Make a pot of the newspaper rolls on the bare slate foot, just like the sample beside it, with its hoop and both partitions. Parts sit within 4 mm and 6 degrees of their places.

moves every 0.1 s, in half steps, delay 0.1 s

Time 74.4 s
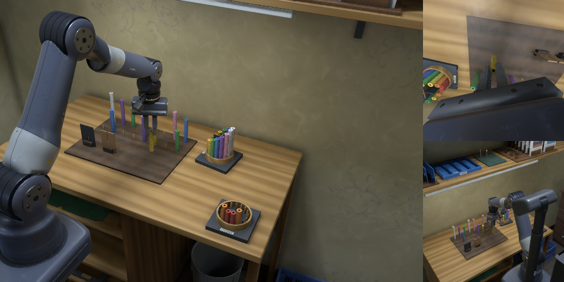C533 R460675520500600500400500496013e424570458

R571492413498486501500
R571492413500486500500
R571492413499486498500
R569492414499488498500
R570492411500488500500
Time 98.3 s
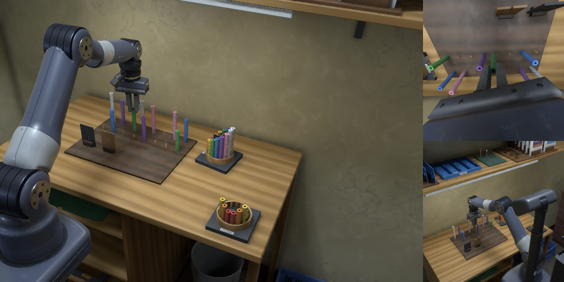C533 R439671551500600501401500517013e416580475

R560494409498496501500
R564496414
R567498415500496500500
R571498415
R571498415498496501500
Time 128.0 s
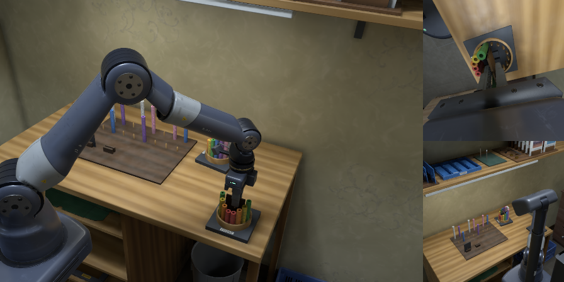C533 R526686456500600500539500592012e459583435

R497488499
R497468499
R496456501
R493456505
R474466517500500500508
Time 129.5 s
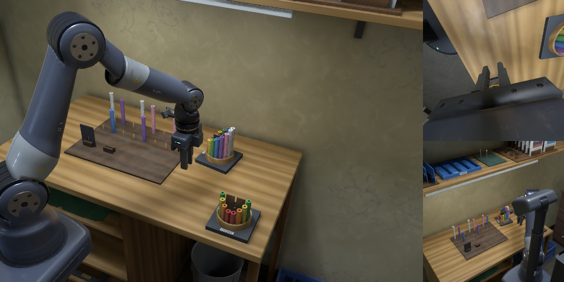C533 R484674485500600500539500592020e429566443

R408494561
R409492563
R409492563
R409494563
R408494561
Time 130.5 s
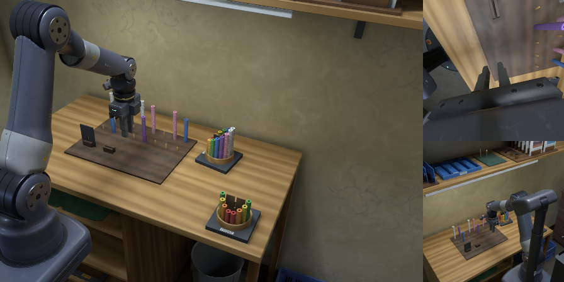C533 R434671520501600500539500592020e410565455

R408496561
R410502560
R411510562
R419518556
R431526547
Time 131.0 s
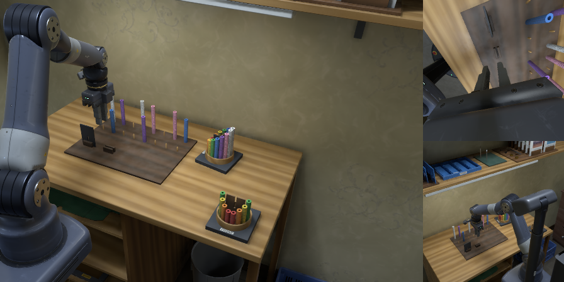C533 R409672537501600500539500592020e401571467

R451528533
R474526517
R493518503
R499508498
hold
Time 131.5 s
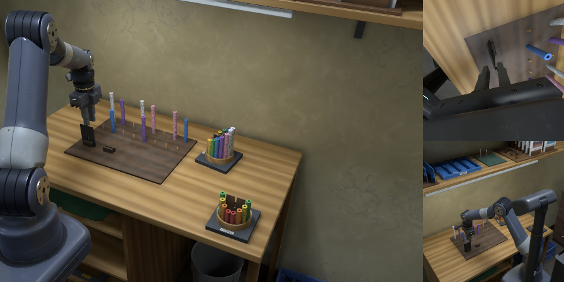C533 R399679543500600500539500592020e398575472

hold
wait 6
R503498497
hold
hold
hold
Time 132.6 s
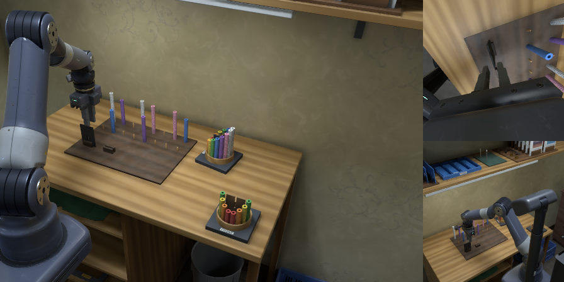C533 R400679543500600500539500592020e398575472

R502514499
R502528499
R501534497
R500530496
R501518497
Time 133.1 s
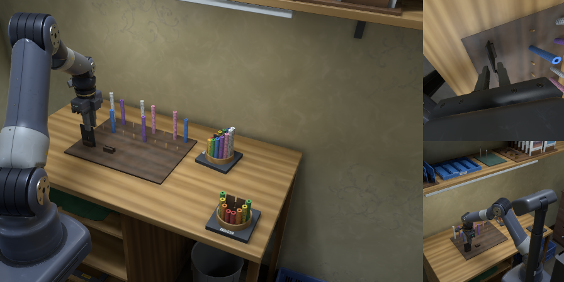C533 R400686543500600500539500592020e398577475

hold
hold
R501498497500500500480
hold
hold
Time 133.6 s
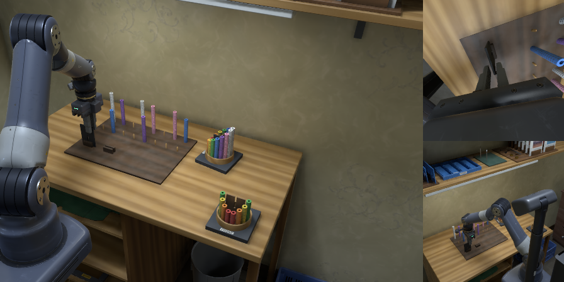C533 R400686543500600500539500592011e398578476

hold
R501496497
R501480497
R501462497
R501446497
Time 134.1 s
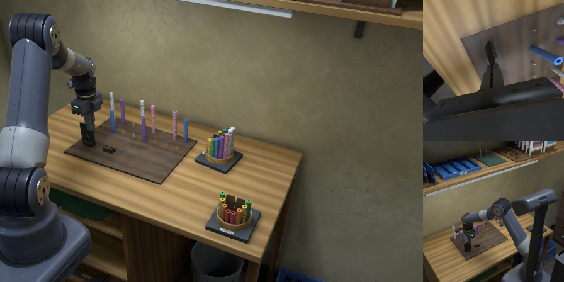C533 R400684543500600500539500592003e398577475

R502434499
R502416499
R501406497
R510416492500498500500
R522438485500492500500
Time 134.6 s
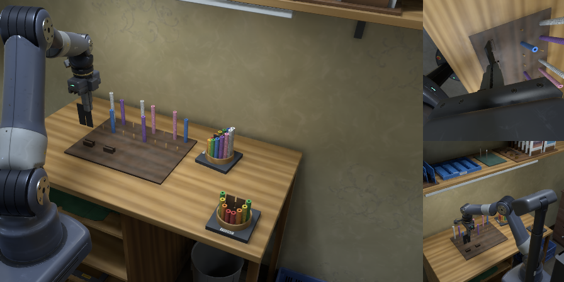C533 R401661542500600500538499592003e398570465

R547468468500484500500
R571488452500474500500
R587498443500470500500
R591498442500470500500
R592498439500468500500
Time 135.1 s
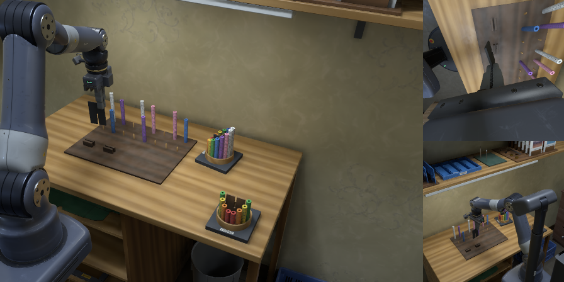C533 R417657532500600501519500598003e403565457

R590498440500468500500
R590500440500468500500
R592500439499468498500
R590500440499468498500
R590498440499468498500
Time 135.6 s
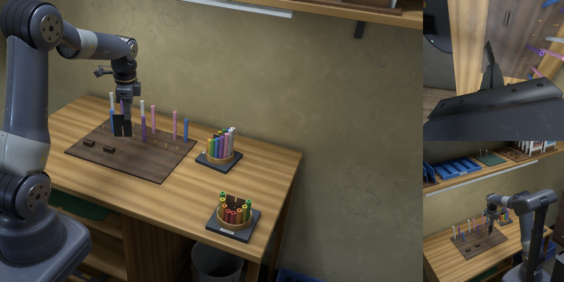C533 R444657514499600501486499599003e412562446

R590498440499468498500
R590500440500468500500
R590500440500468500500
R591500442499468498500
R590500440499468498500
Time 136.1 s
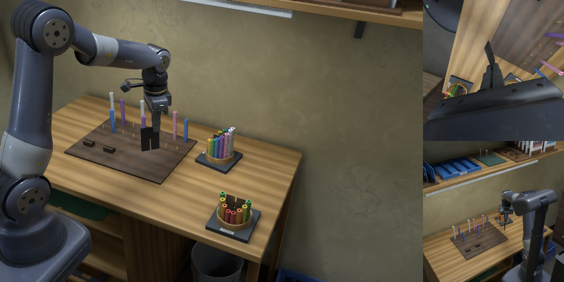C533 R469657498499600500457499590003e419562441

R592500439499468498500
R590500440499468498500
R588500441499468498500
R590500440500468500500
R589500443500468500500
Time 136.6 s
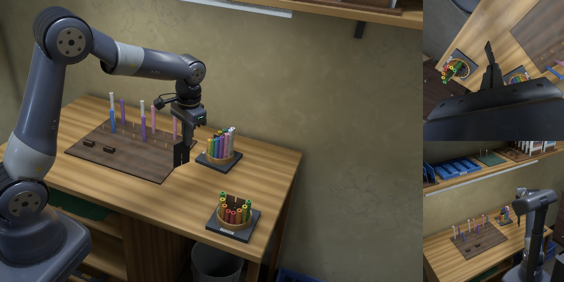C533 R494657482499600500432499573003e431565439

R590500440499468498500
R590500440499468498500
R590500440499466498500
R587500443499468498500
R576500448499472498500
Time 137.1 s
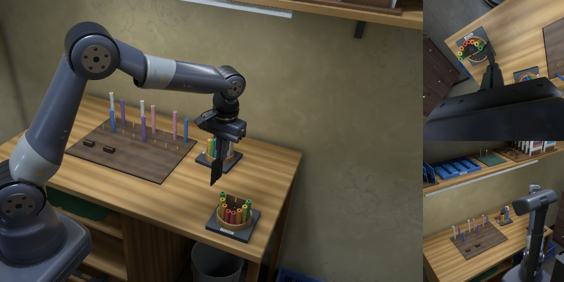C533 R518657466499600500413499549003e445572436

R561502458500478500500
R535504475500486500500
R515508490
R503514497499498498500
R499520498
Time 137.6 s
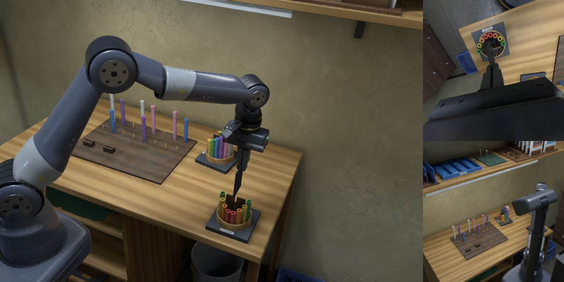C533 R528659460499600500408500539003e452577434

R498514501
R498504501
hold
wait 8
R496500500
hold
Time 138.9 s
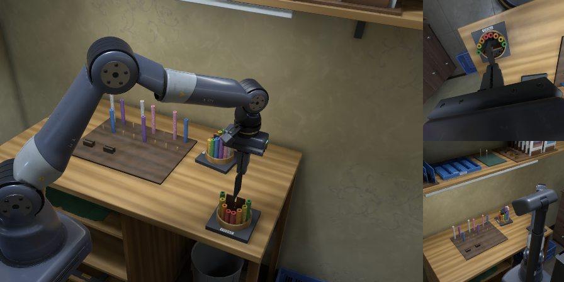C533 R528661460500600500408500539003e452577435

hold
hold
R498508501
R498520501
R498532501
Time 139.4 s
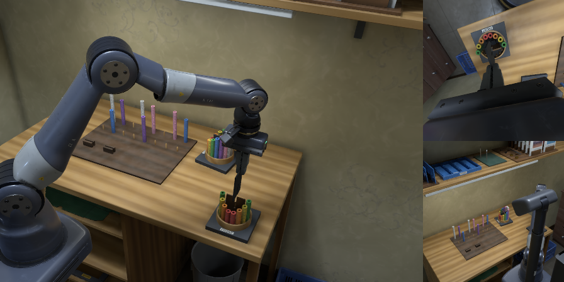C533 R527663460499600499408500539003e453577435

R498540501
R498540501
R497532499
R497516499
hold
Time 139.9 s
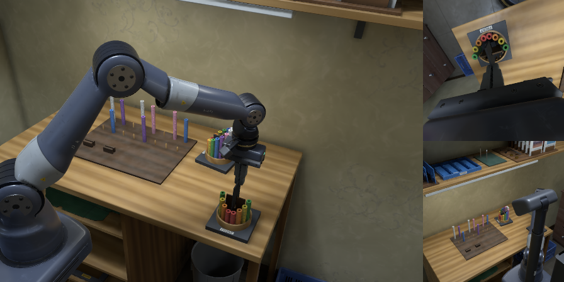C533 R527673460499600499408500539003e455579436

R500498500
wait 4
R497500499
R497504499
R500508500
R500510500
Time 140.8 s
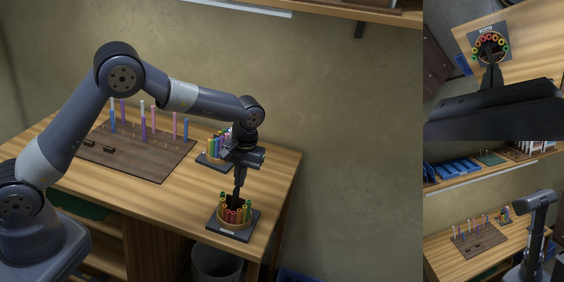C533 R527673460500600500408500539003e456580436

R497508499
R497504499
hold
hold
hold
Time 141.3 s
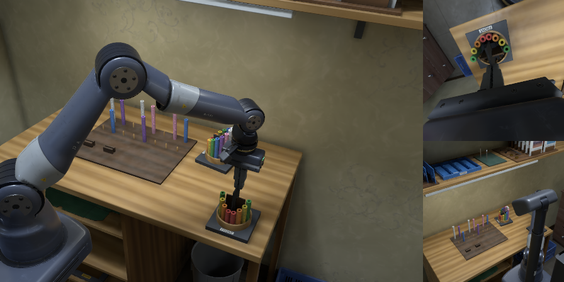C533 R527675460499600500408500539003e456580436

hold
R499510498
R499522498
R500524500
R500518500
R499514498
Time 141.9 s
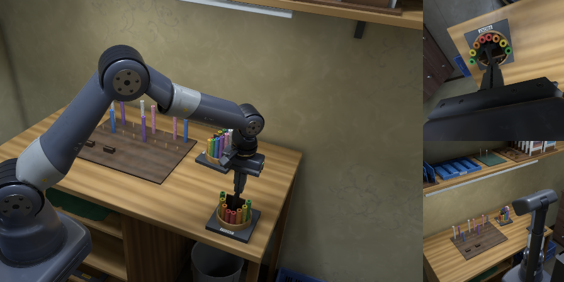C533 R528680460499600500408500539003e458582437

R499514498
R499516498
R497518499
R498512501
hold
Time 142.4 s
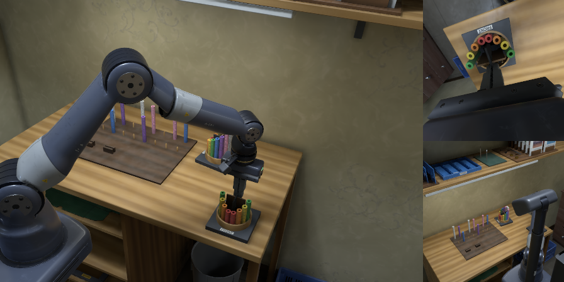C533 R528684460500600500408500539003e459584437

hold
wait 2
R497500499500500500510
R497500499500500500509
hold
hold
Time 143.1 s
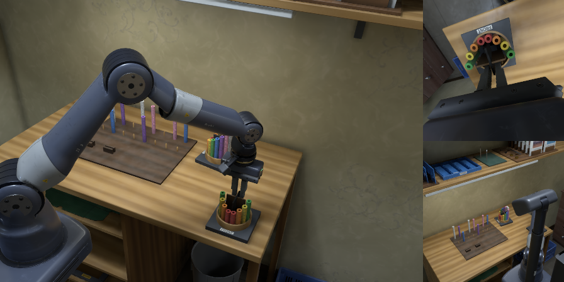C533 R528684460500600499408500539012e459584437

R500488500
R500470500
R496460506
R489462520
R479472543500502500516
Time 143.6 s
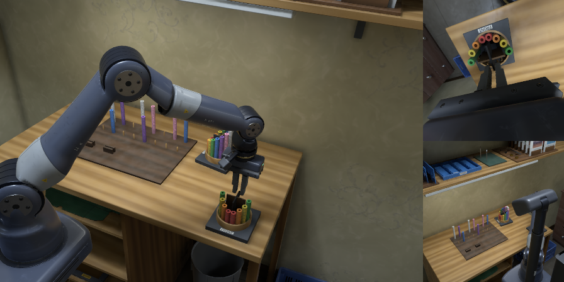C533 R527678461500600499408500539012e457581437

R468480569500504500500
R461486589500504500500
R455490598500504500500
R455494596500504500500
R456494595502506499500
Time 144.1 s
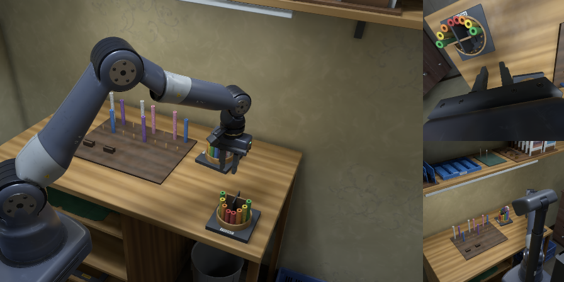C533 R518674483500600499409500542028e451580447

R456494595503506501500
R455492598501504502500
R456492595500504500500
R455494596502506499500
R455494596502506499500
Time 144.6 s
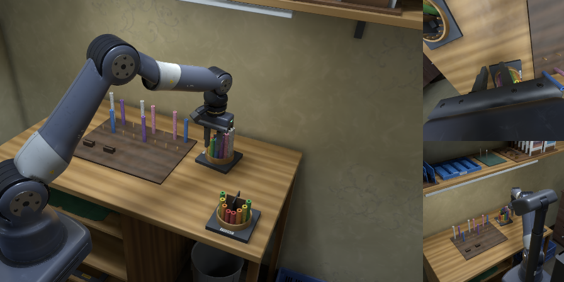C533 R506672510500600499411500546028e446584460

R456494595500504500500
R456494595500504500500
R456494595502506499500
R456496595502506499500
R456500595
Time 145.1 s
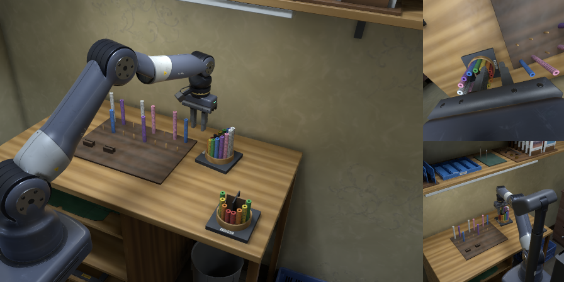C533 R494671536500600500414501551028e442594475

R458504588501504502500
R462508578
R474514554502502499500
R487520527
R495516509
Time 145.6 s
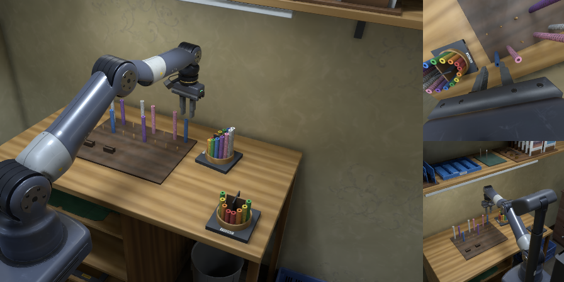C533 R485674557500600500415500553028e440607486

hold
hold
R501498497
hold
hold
hold
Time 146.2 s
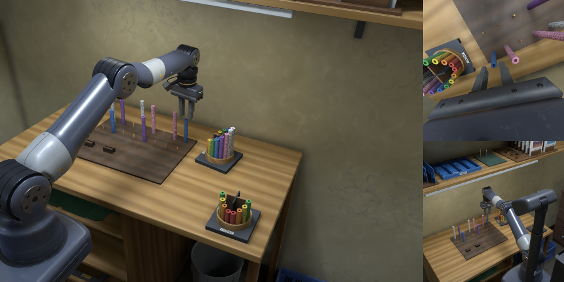C533 R485675557500600500415500553028e441608486

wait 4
R501498497
hold
hold
hold
R499510498
R499520498
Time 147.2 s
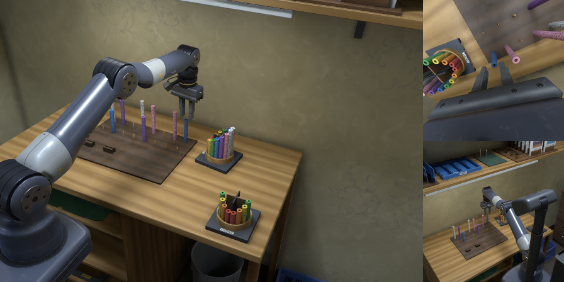C533 R485676557500600500415500553028e441608486

R499524498
R499520498
R499512498
hold
R499498498
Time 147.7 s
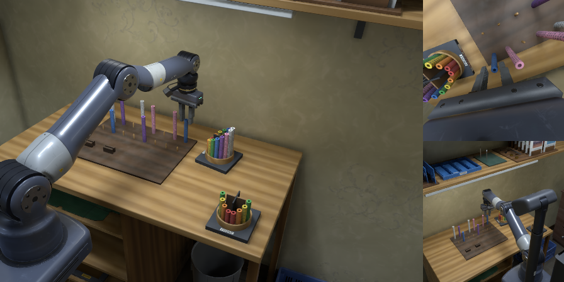C533 R485681557500600500415500553028e441609487

R499498498500500500484
hold
hold
hold
R499496498
R499482498500500500497
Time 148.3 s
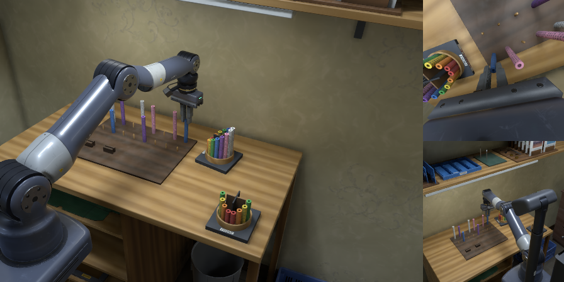C533 R485681557500600500415500553014e441609487

R499468498
R499462498
R501464493
R511474463
R522484431500498500500
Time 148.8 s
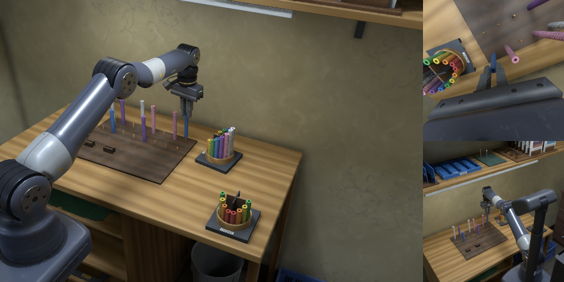C533 R485673556500600500415500553014e441604484

R530488408
R531490401500496500500
R532488399500496500500
R532488399500496500500
R532490399
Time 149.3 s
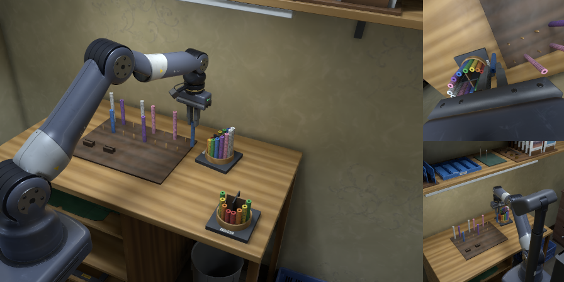C533 R493670531500600500414500551014e442586467

R532490399500498500500
R534488398500496500500
R534488398
R532490399498496501500
R532490399
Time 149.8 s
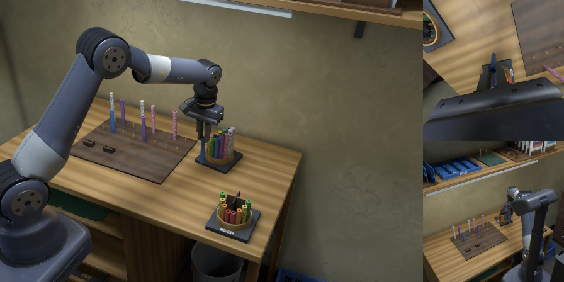C533 R503668503500600501412500548014e443577452

R532490399
R532492399499496498500
R532496399
R531500401500498500500
R529506413498498501500
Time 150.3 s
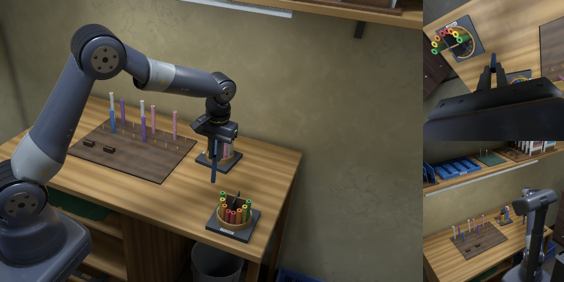C533 R511667476500600500411500545014e444572439

R523510428
R513516456
R504520479
R501514493500500500500
hold
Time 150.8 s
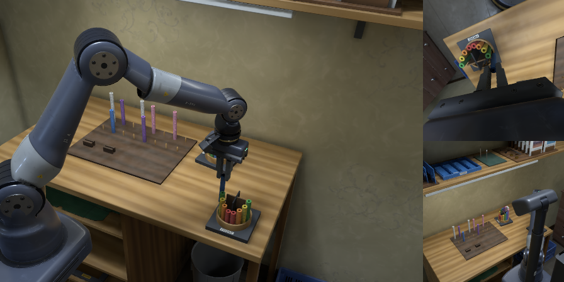C533 R516671462500600500411500545014e447573435

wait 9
R498500501
hold
hold
hold
R504502494
R509508490
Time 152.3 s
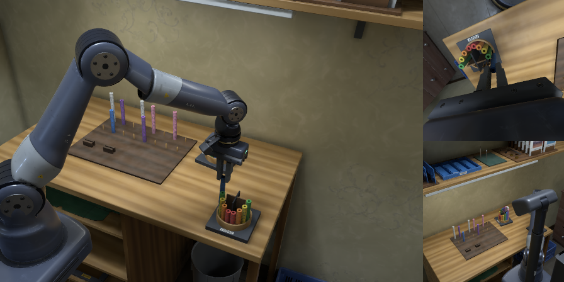C533 R516671462500600500410500545014e448573435

R508510493
R503512497
R501512497
R499512498
hold
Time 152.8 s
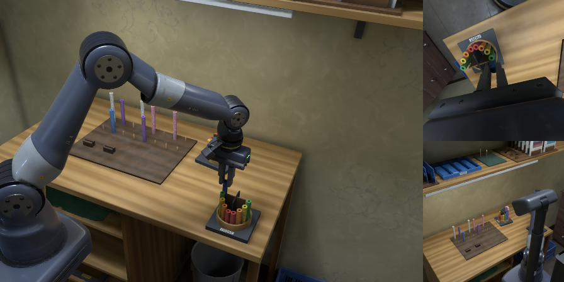C533 R518674461500600500410500545014e450575436

hold
hold
hold
hold
hold
R498512501
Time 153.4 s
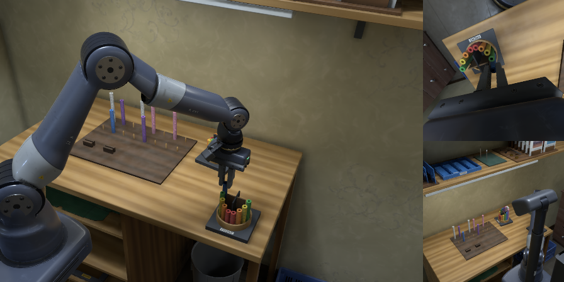C533 R518675461500600500410500545014e450575436

R498524501
R498522501
R498514501
hold
R497502499500500500514
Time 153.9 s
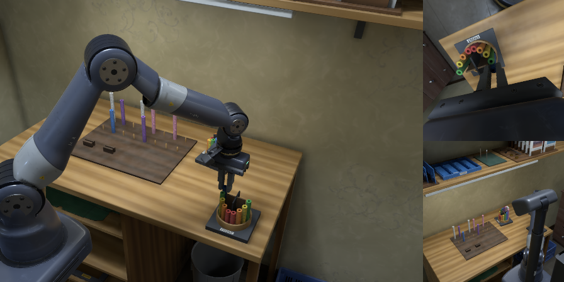C533 R518679461500600500411500545014e451576436

hold
hold
hold
R498496501
R496482501
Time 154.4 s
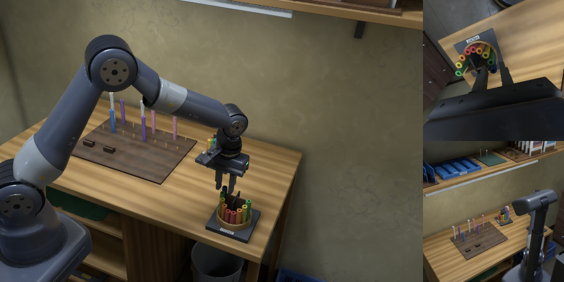C533 R517680461500600500411500545028e451576436

R492466507
R473460528500498500500
R451464550500496500500
R436472565500494500500
R428480572500492500500
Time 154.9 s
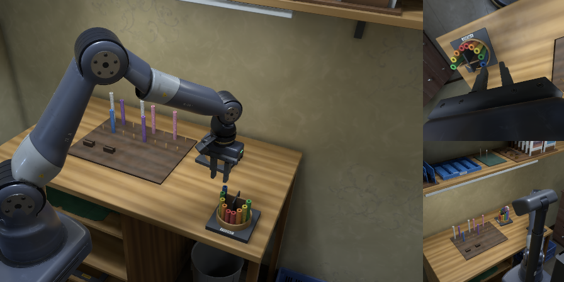C533 R510672469500600500410500543028e443571439

R425488576500492500500
R425496576500492500500
R423500576501492502500
R423500576501494502500
R423500576503494501500
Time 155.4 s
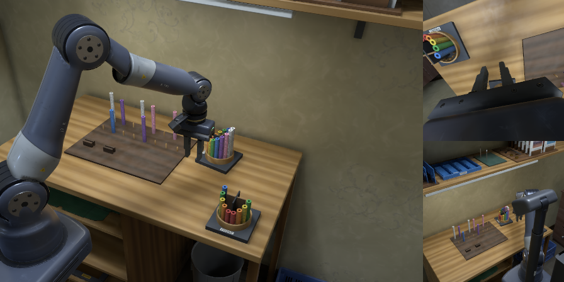C533 R489670490500600499407500536028e433568446

R425500576502492499500
R425500576500492500500
R424500578501492502500
R425500576501492502500
R425500576500492500500
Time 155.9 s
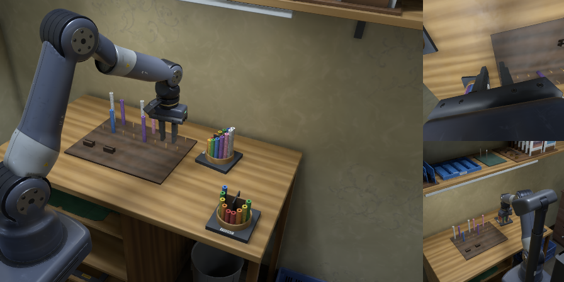C533 R469670512500600500404500529028e425569455

R423500576502492499500
R423500576503492501500
R425498576501492502500
R427500575500492500500
R425500576500492500500
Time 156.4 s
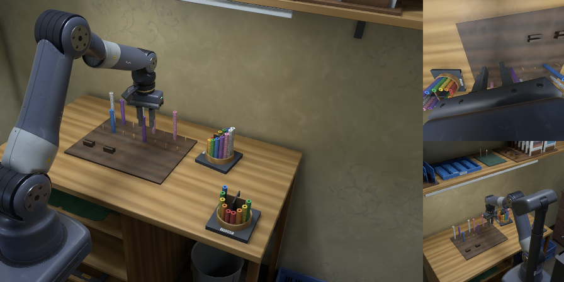C533 R448670533500600499402500522028e418573466

R424500574501492502500
R424500574503492501500
R425502576502492499500
R427504575500492500500
R426506573501494502500
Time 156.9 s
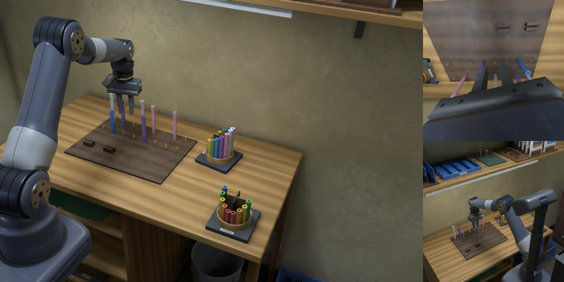C533 R427671554501600500401501514028e410583480

R436508565503496501500
R447510551502496499500
R467516531
R486520512
R497512503
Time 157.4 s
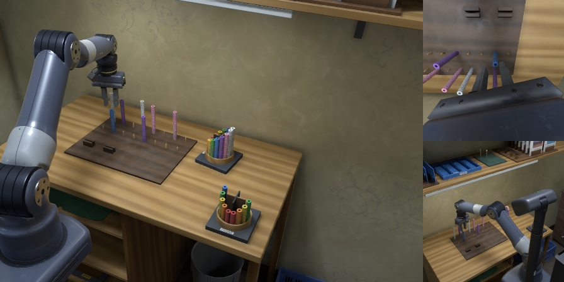C533 R413674568501600500401501511028e405591488

hold
R501498497
hold
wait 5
R503498497
hold
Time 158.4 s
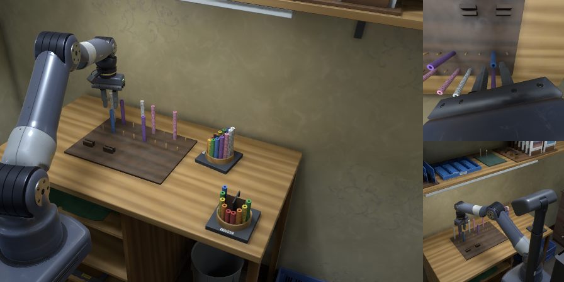C533 R413676569501600500401501511028e405592489

R503496497
hold
R501498497
R501500497
R501510497
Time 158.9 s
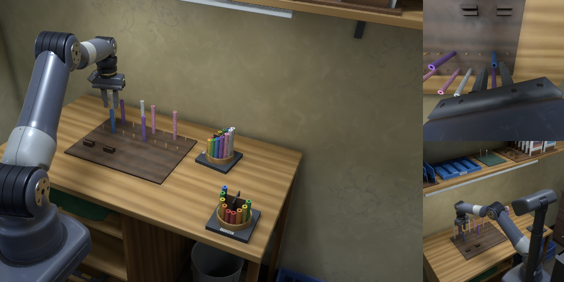C533 R413675569501600500401501511028e405592489

R501520497
R499524498
R499522498
R500512496
hold
